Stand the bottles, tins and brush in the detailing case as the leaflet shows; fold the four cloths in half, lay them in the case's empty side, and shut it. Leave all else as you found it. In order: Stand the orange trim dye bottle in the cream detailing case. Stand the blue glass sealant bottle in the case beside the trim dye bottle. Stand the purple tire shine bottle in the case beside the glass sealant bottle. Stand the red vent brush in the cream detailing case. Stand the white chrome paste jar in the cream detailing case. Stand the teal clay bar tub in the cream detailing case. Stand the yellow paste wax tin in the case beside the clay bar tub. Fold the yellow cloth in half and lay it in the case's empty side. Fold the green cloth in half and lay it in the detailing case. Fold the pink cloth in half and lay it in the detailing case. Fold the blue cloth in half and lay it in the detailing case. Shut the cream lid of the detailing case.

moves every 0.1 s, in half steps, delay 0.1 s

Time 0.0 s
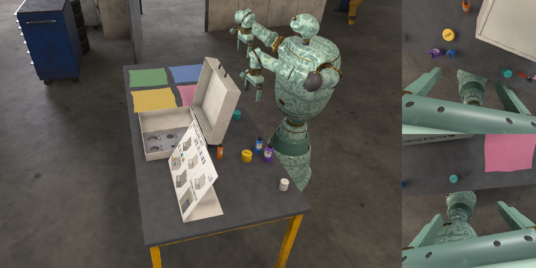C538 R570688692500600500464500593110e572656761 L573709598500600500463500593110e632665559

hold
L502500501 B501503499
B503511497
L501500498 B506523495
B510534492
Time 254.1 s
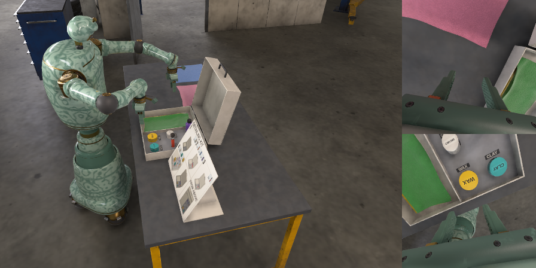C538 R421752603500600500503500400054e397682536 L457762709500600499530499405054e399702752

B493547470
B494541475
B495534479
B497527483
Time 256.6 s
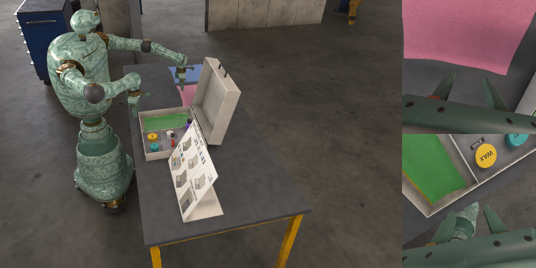C538 R411752619500600500490500400054e378682555 L472773732499600499518499402054e409708765

L531544534
L524552527
L515552516
L509548509
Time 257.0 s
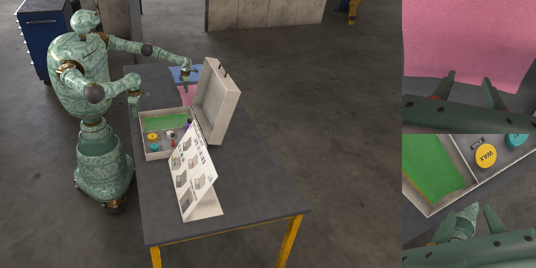C538 R411752619500600500490500400054e378682555 L479784740500600500518500402054e411713755

L505536503
L502522500
L500508500
hold
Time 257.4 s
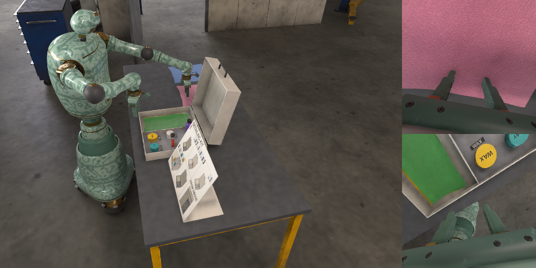C538 R411752619500600500490500400054e378682555 L480791741500600500518500402054e411715751

hold
hold
L500502500
L500504500
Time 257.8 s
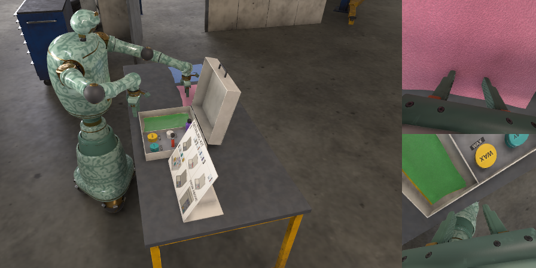C538 R411752619500600500490500400054e378682555 L480792741500600500518500402054e411715751

L498504498
L498504500
L500506500
hold
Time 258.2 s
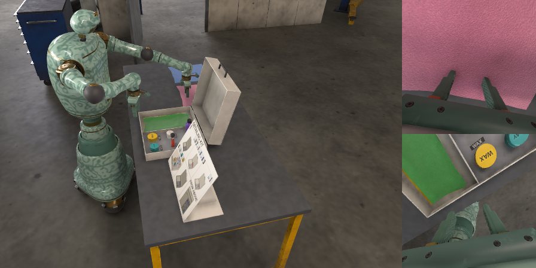C538 R410752619500600500490500400054e378682555 L480792741501600500518500402054e411715750

L498504500500500500492
hold
hold
L498506500
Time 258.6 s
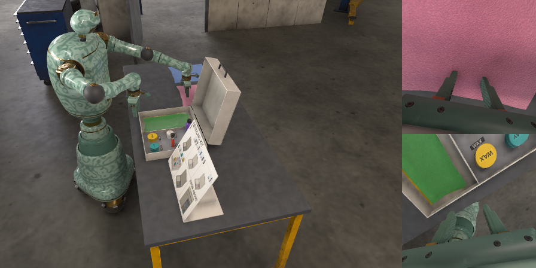C538 R410752619500600500490500400054e378682555 L480792741500600500518500402047e411715750

L498506500498500500493
hold
hold
hold
L500504500500500500494
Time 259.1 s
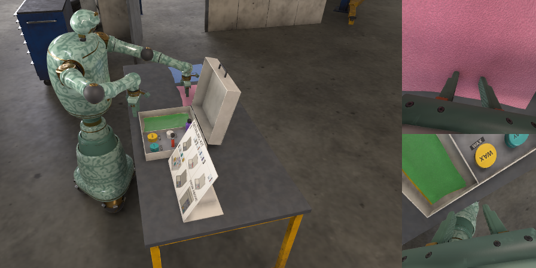C538 R410752619500600500490500400054e378682555 L480792741500600500518500402040e411715750

hold
hold
L500506498
L498506498500498500493
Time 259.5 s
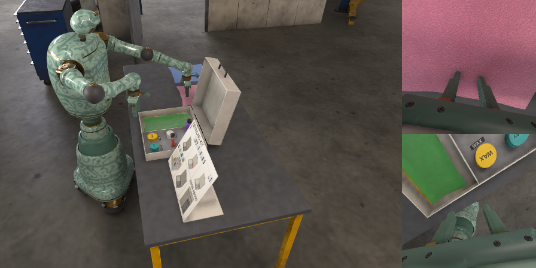C538 R410752619500600500490500400054e378682556 L480792741500600500518500402035e411715749

L500504498
hold
hold
L498506500498500500494
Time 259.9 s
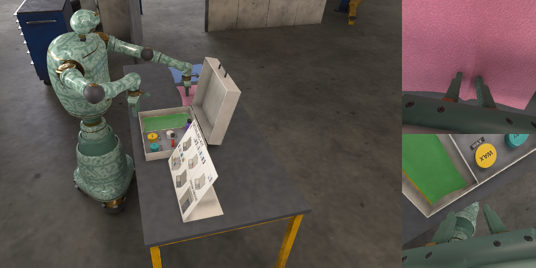C538 R410752619500600500490500400054e378682555 L480792741500600500519500402028e411715749

hold
L498504500500500500500
hold
L498506500500500500494
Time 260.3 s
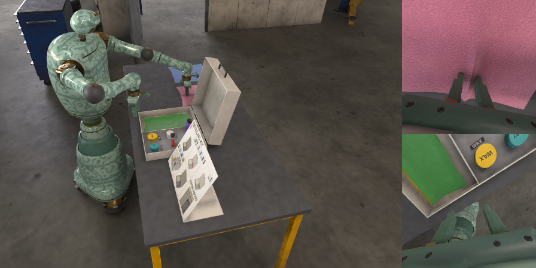C538 R410752619500600500490500400054e378682555 L480792741500600500519500402022e411715749

hold
hold
hold
L498504500500500500493
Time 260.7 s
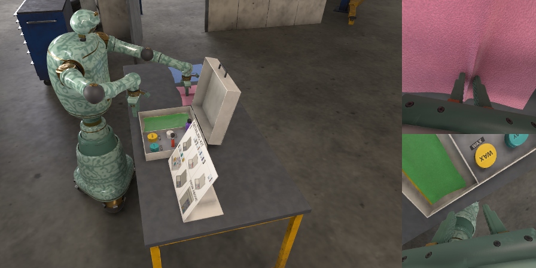C538 R410752619500600500490500400054e378682555 L480792741500600500519500402017e411715749

hold
L498506500
hold
L498506500500500500496
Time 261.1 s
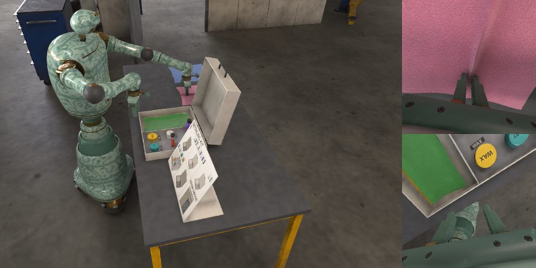C538 R410752619500600500490500400054e378682555 L480792741500600500519500402011e411715749

L498504500
L498504500500500500504
L498506500
L498506502500500500497
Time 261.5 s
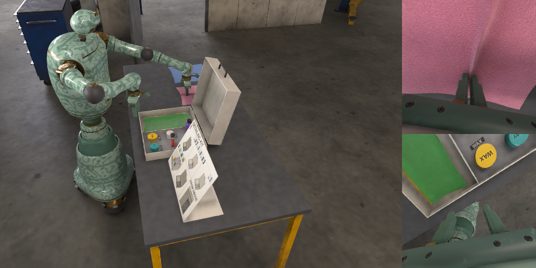C538 R410752619500600500490500400054e378682555 L480792740500600500518500402006e411715749

hold
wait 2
L498504502500500500497
hold
L498506502
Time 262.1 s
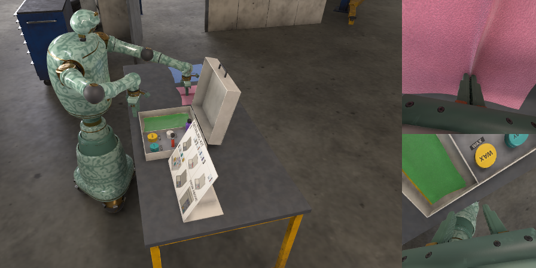C538 R410752619500600500490500400054e378682555 L480792740500600500518500402002e411715749

hold
hold
L494500501
L490492500
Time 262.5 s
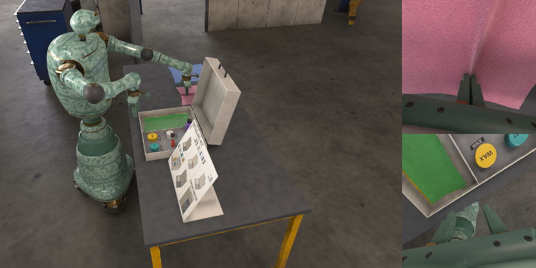C538 R410752619500600500490500400054e378682555 L480792740500600500518500402002e411715750

L482482499
L471474496500500502500
L454480493
L442488491
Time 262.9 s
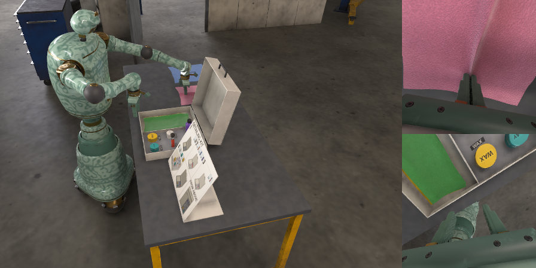C538 R411752619500600500490500400054e378682555 L476789740500600500518500402002e409715758

L436496490
L433500488
L433500488
L435498488
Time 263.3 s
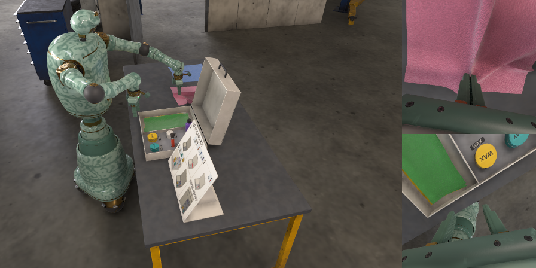C538 R411752619500600500490500400054e378682555 L463788738500600501518501402002e402715772

L435500488
L435500488
L435500488
L435500488
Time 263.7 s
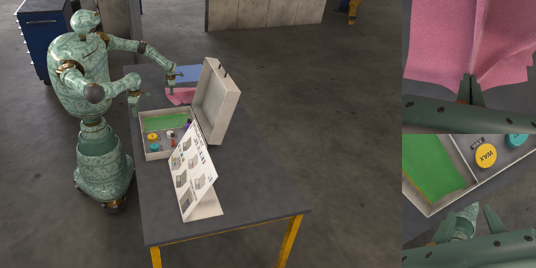C538 R411752619500600500490500400054e378682555 L450787735500600501518500402002e397715780

L435500488
L435500488
L435500488
L435500488
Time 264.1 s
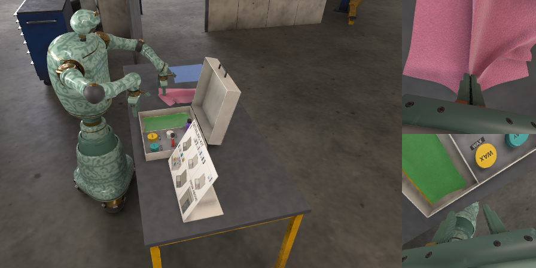C538 R411752619500600500490500400054e378682555 L436787733500600500519500402002e392715786

L436498490
L434500490
L433500488
L435500488
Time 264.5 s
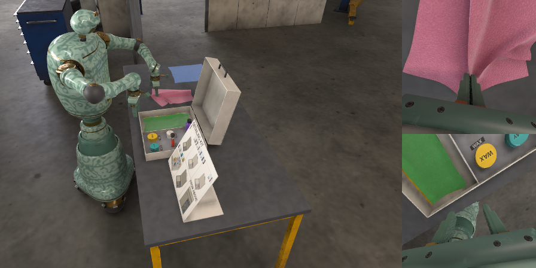C538 R411752619500600500490500400054e378682555 L423787730500600500518500402002e388714790

L435500488
L435500488
L435498488
L435500488
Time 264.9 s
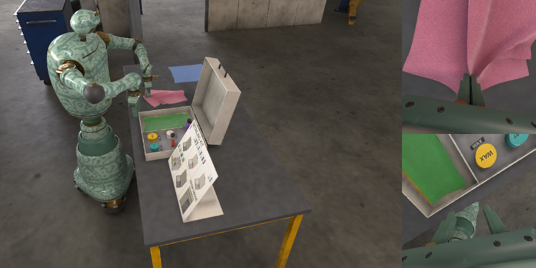C538 R411752619500600500490500400054e378682555 L408787727500600500519500402002e384715793

L442500489
L450498491
L465500493
L479500495
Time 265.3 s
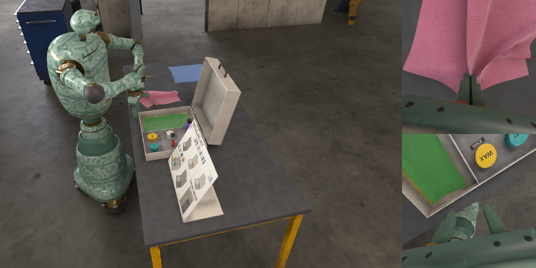C538 R411752619500600500490500400054e378682555 L397787725500600500518500402002e382716794

L490500498
hold
hold
hold
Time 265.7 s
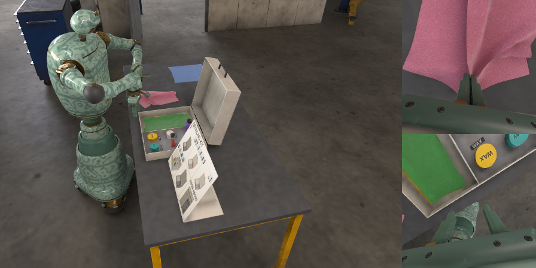C538 R411752619500600500490500400054e378682555 L394787725499600500518500402002e382717794

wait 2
L501498496 B500501501
L503498491e511498492 B500502503
L504500487500502500500e515500490 B499503506
L505500481500504500500 B499505509
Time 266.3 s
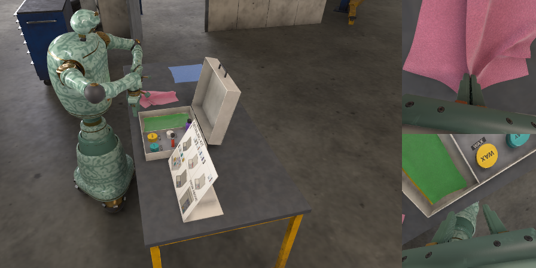C538 R411752620500600500491500400054e379681557 L395787724499600500519500402002e383717794

L506498475500504500500 B499506511
L510498470500506500500 B498507513
L512500466498506500500 B498508515
L512500462498508498500 B498510517
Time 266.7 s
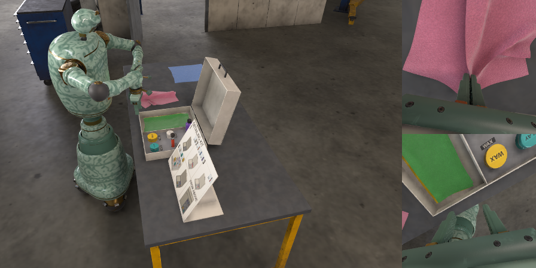C538 R412752626500600500494500400054e382682560 L394787724499600501518501402002e383719794

L514500458500508498500 B498511519
L514498455500508500500 B497511520
L514498451500508500500 B497512521
L515498449500508500500 B497513522
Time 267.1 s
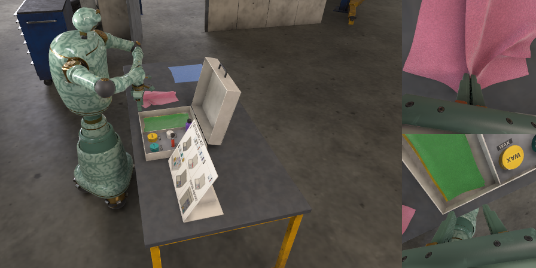C538 R414752636500600500500500400054e388682569 L394787724499600500518500402002e383721794

L518500449500510500500 B497513524
L518500447498510500500 B497513525
L517498444498510498500 B497514524
L516498444500510498500 B497514524
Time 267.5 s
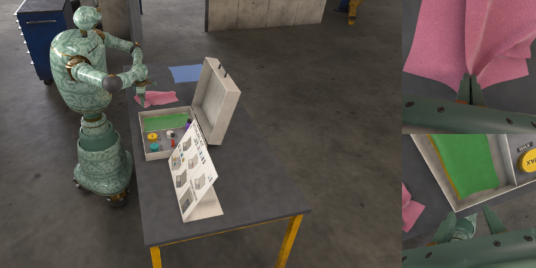C538 R416752649500600500507500400054e394681579 L395787724499600500519500402002e381724794

L515498446500510500500 B497513524
L516498447500510500500 B497513524
L517498449500508500500 B497513523
L514498453500508500500 B497513522
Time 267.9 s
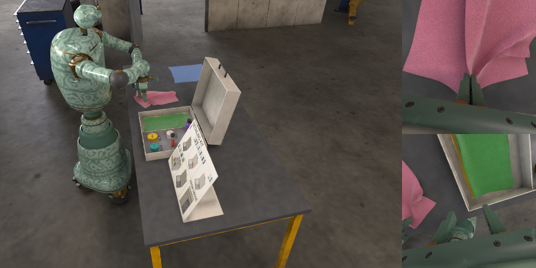C538 R417752661500600500514500401054e400681591 L395787724500600500518501402002e379725794

L514498455498508500500 B497512520
L513500457498508500500 B498511519
L513500459500508500500 B498510518
L511498463500506498500 B498508516
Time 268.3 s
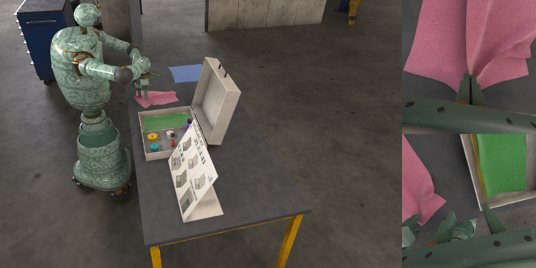C538 R417752672500600500520500402054e404681601 L394787724499600500518500402002e376725794

L509498469500506498500 B498507513
L506498475 B499507511
L505498481500504500500 B499506509
L507500485 B499504507
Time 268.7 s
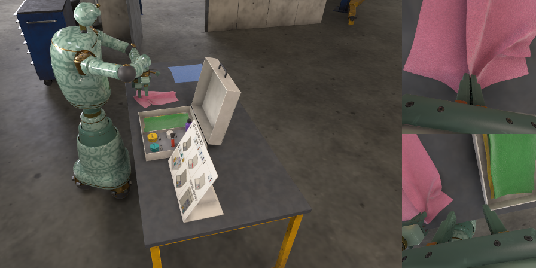C538 R417752679500600500523500403054e407681608 L394787724500600500519500402002e374726793

L504500491 B499502505
hold
hold
hold
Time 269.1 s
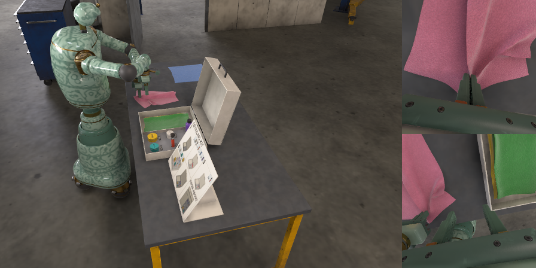C538 R416752681500600500524500403054e408682611 L394787724500600500519500402002e373726793

R508504510500500500497
R518512520500500500492
R533524537500500500492
R547532550500500500492
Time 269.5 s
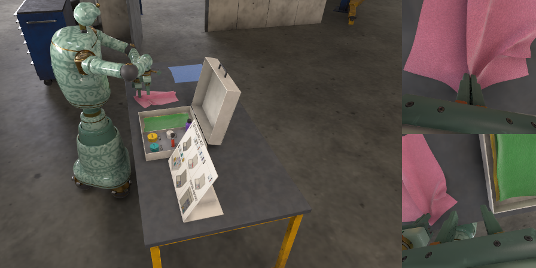C538 R420755685500600500524500403044e410683615 L394787724500600500519500402002e373726793

R557538560500500500492
R561540565500500498492
R561540565500500498492
R561540563500500498492
